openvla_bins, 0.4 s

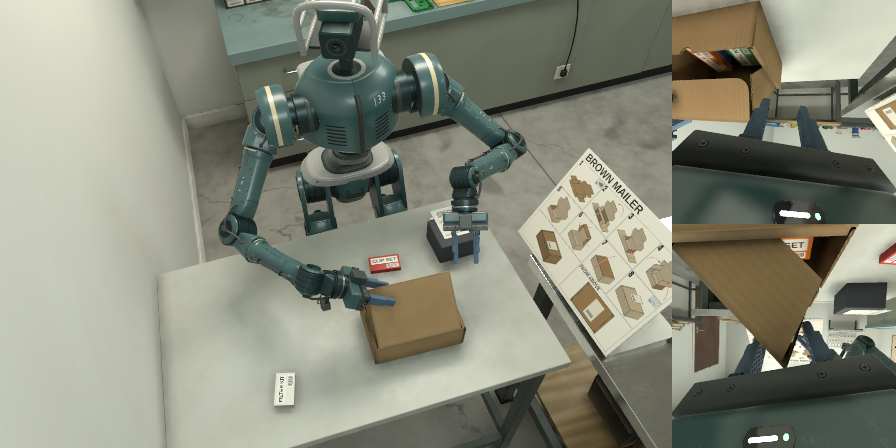R 127 175 1323, 90 20 37, -21 -55 81, 51. L 335 90 1359, 2 100 1, 97 -2 -22, 39. Base. Camera 1284, -8 -65 -76

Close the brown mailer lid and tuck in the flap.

127 133 149 82 138 124 109 128 128 128 128 128 128 89 128 128 128
